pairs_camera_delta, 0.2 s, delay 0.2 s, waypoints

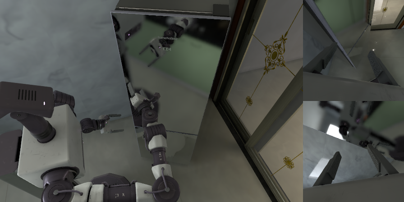R -80 -67 1048, -32 -67 67, 65 35 67, 77. L -206 146 1350, 79 -1 61, 22 94 -28, 92. Camera 2048, -4 -61 -79

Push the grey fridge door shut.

R: position x=+0 y=+2 z=-1 rotation rx=+0.0 ry=-0.3 rz=-0.3 grip=+27 | L: position x=+0 y=+0 z=+1 rotation rx=+0.1 ry=+0.0 rz=+0.0
